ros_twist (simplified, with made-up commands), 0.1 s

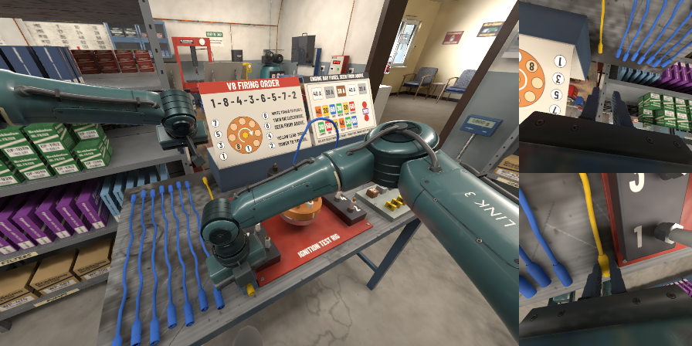R 324 10 898, -5 -19 -98, 40 -90 16, 15. L 622 184 1102, 67 24 -70, -34 94 -1, 23. Base. Camera 118 -5 1342, 83 -4 -55, -5 -100 0

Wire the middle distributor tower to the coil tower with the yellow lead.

right_twist: {linear: {x: -0.012, y: 0.021, z: 0.000}, angular: {x: 0.00, y: 0.00, z: 0.00}}
right_gripper: {position: 0.012}
left_twist: {linear: {x: 0.000, y: 0.000, z: 0.000}, angular: {x: 0.00, y: 0.00, z: 0.00}}
left_gripper: {position: 0.023}
cmd_vel: {linear: {x: 0.000, y: 0.000}, angular: {z: 0.00}}
